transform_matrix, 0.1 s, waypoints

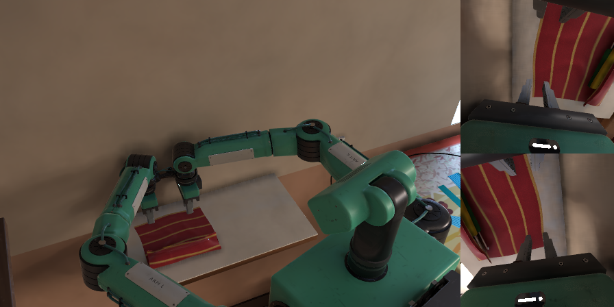R 690 -9 34, 1 -1 -100, 95 -31 1, 24. L 731 109 35, 0 -1 -100, -95 32 0, 24. Camera -226 563 1184, 59 -48 -65, -63 -78 1
right matrix: 0.313 0.950 0.010 0.690 0.950 -0.313 -0.006 -0.009 -0.003 0.011 -1.000 0.034; gripper: 0.024
left matrix: -0.317 -0.948 0.000 0.731 -0.948 0.317 -0.012 0.109 0.011 -0.003 -1.000 0.035; gripper: 0.024

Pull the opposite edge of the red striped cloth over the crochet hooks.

right matrix: 0.299 0.954 0.008 0.694 0.954 -0.299 -0.003 -0.012 -0.001 0.008 -1.000 0.019
left matrix: -0.308 -0.951 -0.002 0.731 -0.951 0.308 -0.008 0.109 0.009 0.000 -1.000 0.020
